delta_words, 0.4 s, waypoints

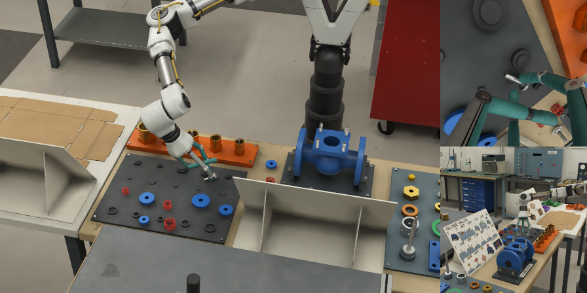R -69 1422 1537, 46 88 9, 87 -47 16, 44, tips 0 54 154, 14 8 200, -14 8 200. Base. Camera 1445, -1 65 76, 100 2 0

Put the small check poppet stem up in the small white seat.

R right 1 down 15 away 1 ccw 1 open 1t500500500i500500500m500500500 B500500500
